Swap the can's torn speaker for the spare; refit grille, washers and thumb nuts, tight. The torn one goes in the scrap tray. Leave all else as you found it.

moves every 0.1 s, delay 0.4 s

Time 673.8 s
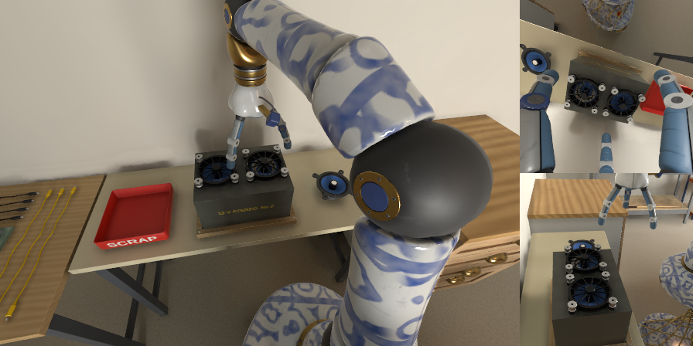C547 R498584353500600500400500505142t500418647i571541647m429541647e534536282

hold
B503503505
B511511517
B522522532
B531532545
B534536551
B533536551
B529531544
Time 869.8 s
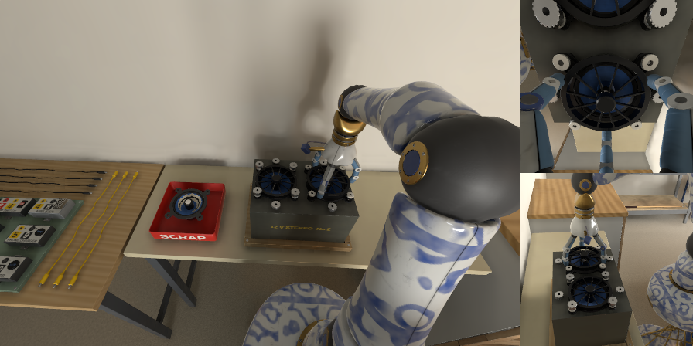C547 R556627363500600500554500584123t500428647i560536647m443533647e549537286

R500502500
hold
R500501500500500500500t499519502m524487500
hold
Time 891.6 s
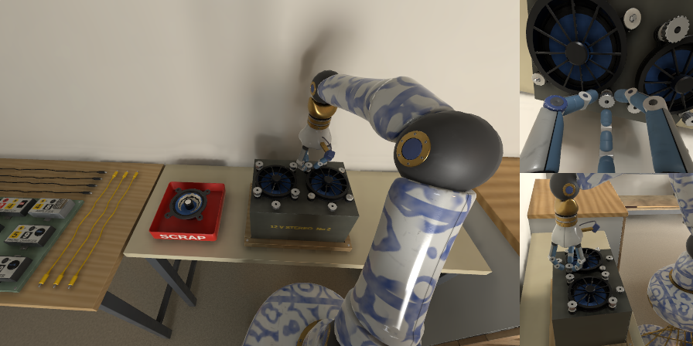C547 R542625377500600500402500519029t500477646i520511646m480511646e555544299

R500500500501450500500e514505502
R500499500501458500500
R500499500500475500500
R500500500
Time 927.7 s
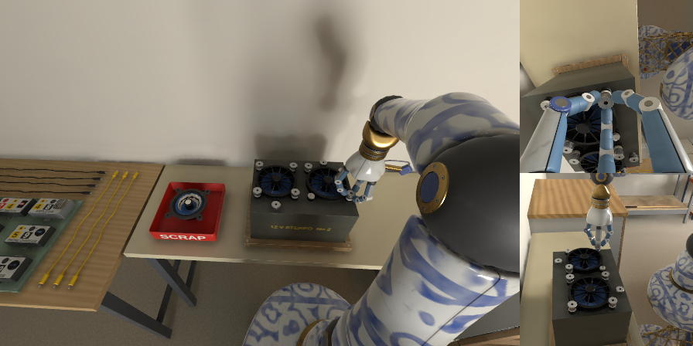C547 R568625348500600500431500428020t500482646i515509646m484510646e546534275

R500500500500558501500t500512495i486493493m513489493
R500500500500558501500
R500500500500558500500
R500500500500558500500m512489493
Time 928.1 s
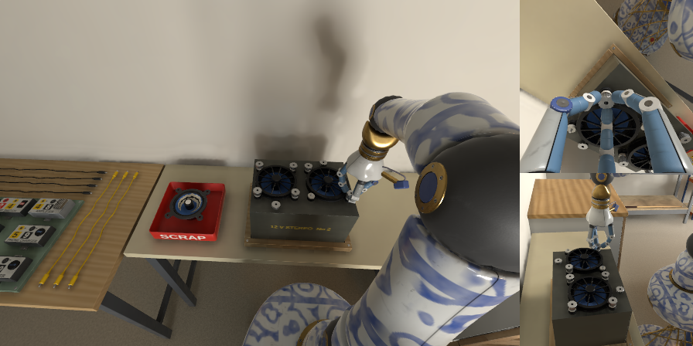C547 R568625348500600500400500494019t500483647i515508646m484510646e546534275

R500500500500558501500
R500500500500558501500
R500500500500558500500
R500501500500558500500
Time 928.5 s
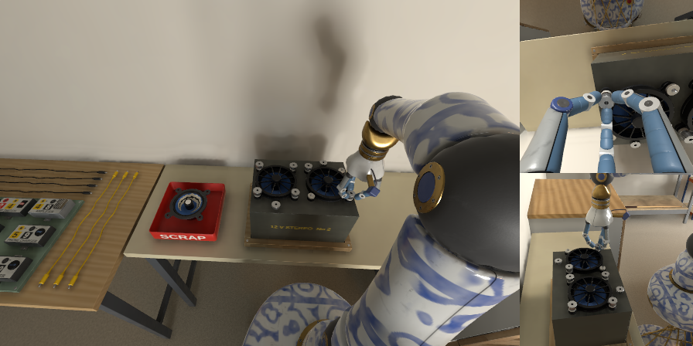C547 R568625348501600500429500571019t500483647i515509646m485510646e545534275

R501501500500559501500
R501500500500558501500
R500500500500558500500i485494493
R500501500500558500500
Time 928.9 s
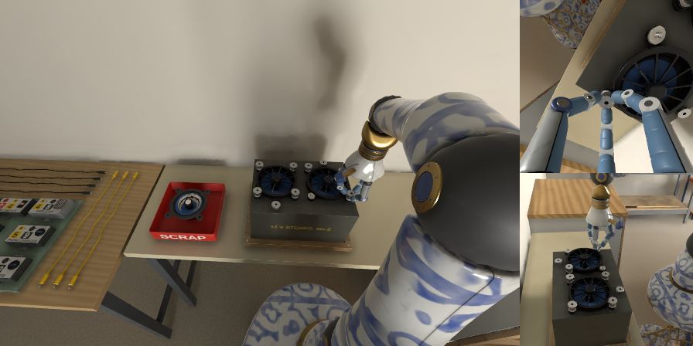C547 R567625348500600500506500600019t500483647i515509646m484510646e545534275

R500501500500558500500
R501500500500558500500
R501500500500558500500
R500501500500558500500
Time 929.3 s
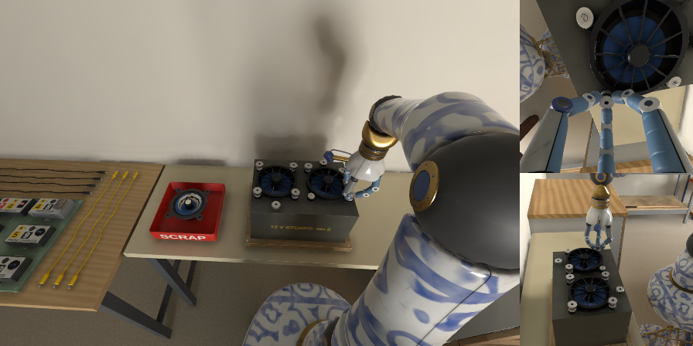C547 R568625348500600500579500561019t500483647i515509646m485510646e545534275

R500501500500558500500
R500500500500558500500
R500500500500558500500
R500501500500557500500
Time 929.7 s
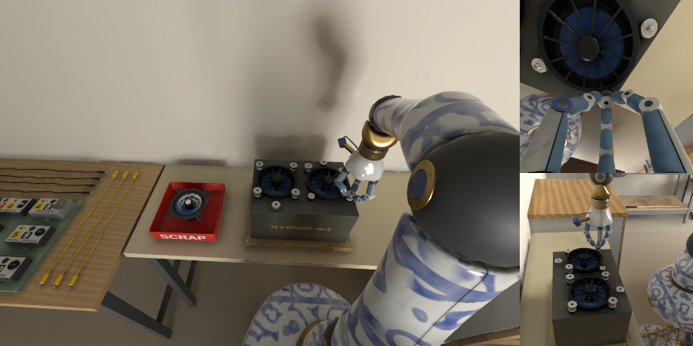C547 R568625348500600500598500482019t500483647i515509646m484509646e544534276

R500501500500551500500
R500500500500542500500
R500500500500525500500
R500501500500509500500
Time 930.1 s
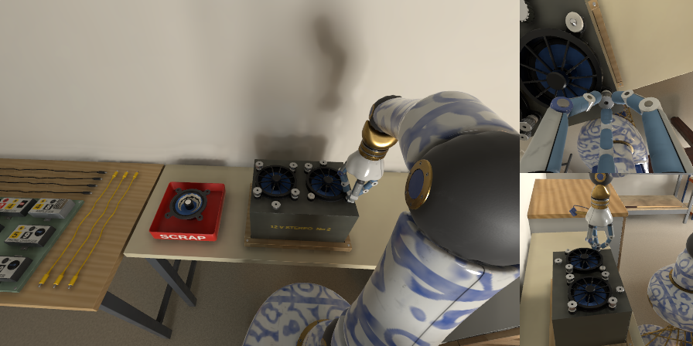C547 R568625348500600500551500414019t500483647i515509646m484509646e544534276

Rm512488493
hold
R499500500t500509496i489495495m509491495
Rt500503499i496498499m504497499
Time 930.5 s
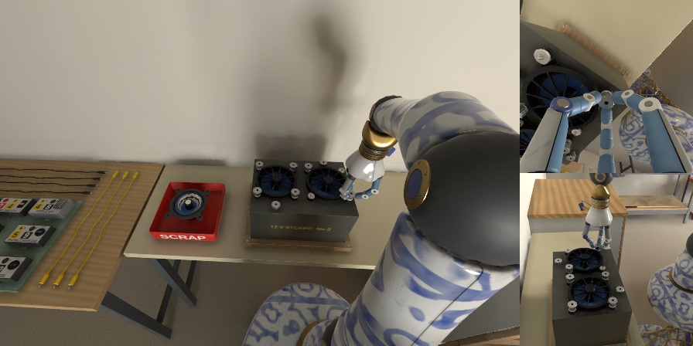C547 R568625348500600500504500400019t500483647i515509646m484509646e544534276

R499500500500498500500t500499500i501500500m500501500
R500499500500490500500t500499500m499501500
R500499500500479500500t500498499i501501499m498501499
R500499500500463500500t500498499i501501499m498501499
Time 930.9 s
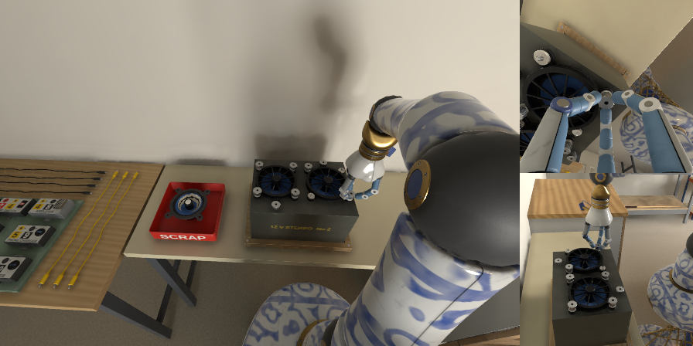C547 R568625348500600500504500400019t500483647i515509646m484509647e544534276

R500499500500450500500t500496500i503502500m497502500
R500500500500444500500t500497500m498501500
R500500500500442500500i502501500
R500500500500442500500i501500500
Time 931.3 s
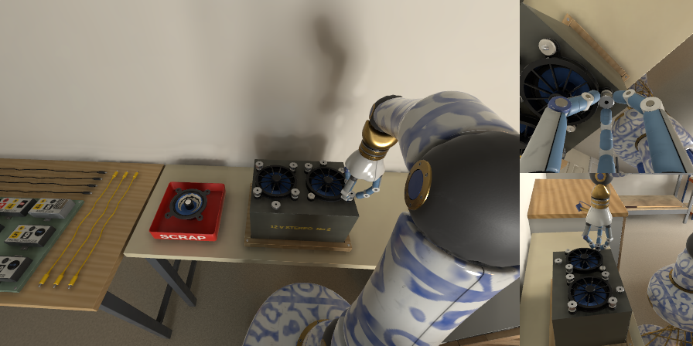C547 R568625348500600500525500403024t500480647i517511647m482510647e544534276

R501499500501442500500
R500500500500442500500
R500500499500442500500
R500500500500442500500
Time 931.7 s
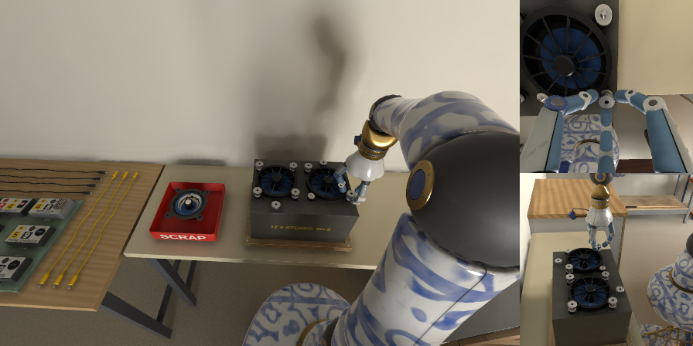C547 R568625348500600500588500452029t500477647i519512646m480511646e544534276

R500499500500443500500
R500499500500442500500
R500500500500442500500
R501500500500442500500
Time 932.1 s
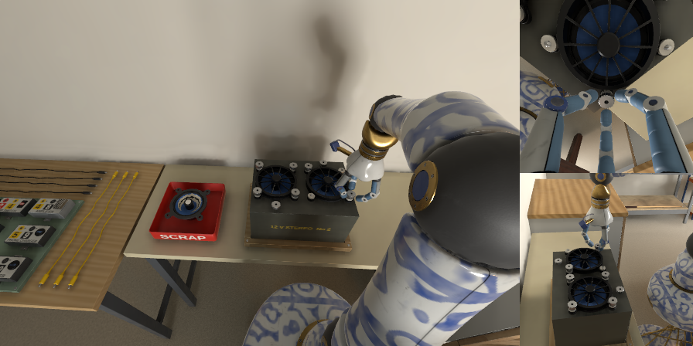C547 R568625348500600500594500534030t500477647i519512646m480511646e545534275

R500500500500442500500
R500500500500442500500
R500499500500442500500
R500499500500442500500
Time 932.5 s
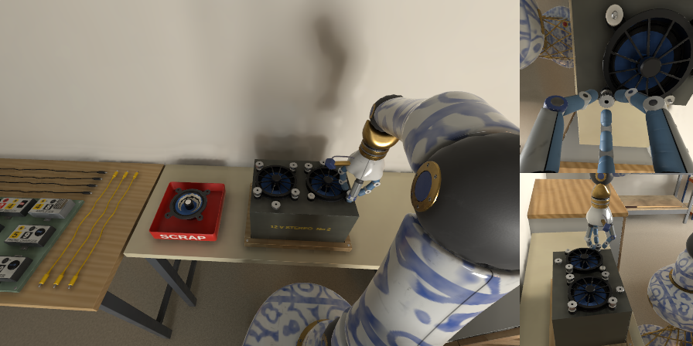C547 R568625348500600500537500593030t500477647i519512646m480511646e545534275

R500500499500442500500
R500500499501442500500
R500500500501442499500
R500500500500442499500
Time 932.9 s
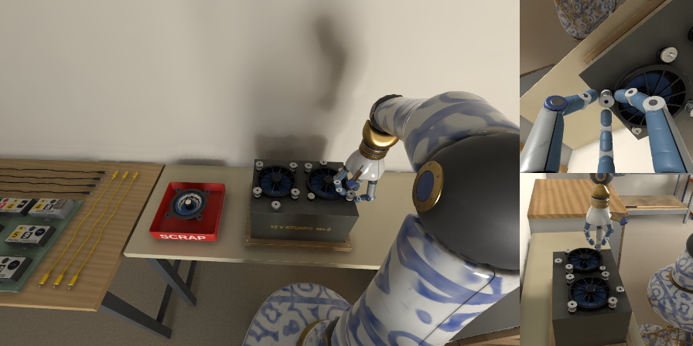C547 R568625348500600500455500589030t500477647i519512646m480511646e545534275

R500499500500442500500
R500499500500442500500
R500500500500443500500
R500500500500449499500
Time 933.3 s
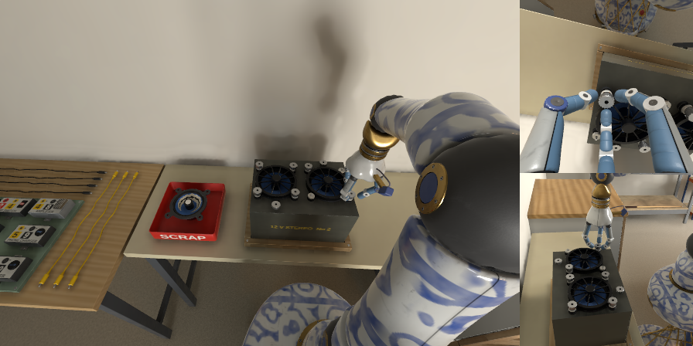C547 R568625348500600500407500536030t500477647i519512646m480511646e546534275

R501500500500458500500
R500500500500475500500
R500500500
hold
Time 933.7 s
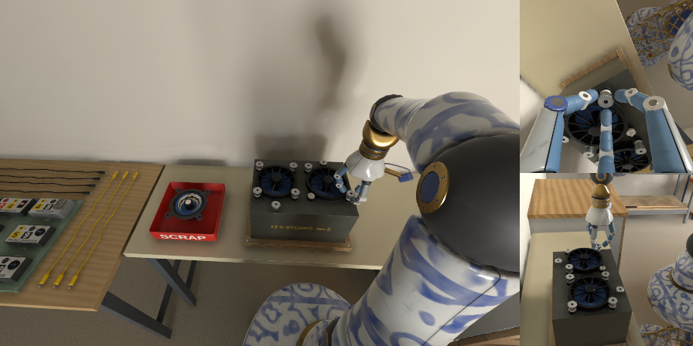C547 R568625348500600500411500454030t500477647i519512646m480511646e546534275

hold
R500500500t500505500i496497500m504498500
R500501500
Rt500505500m504498500
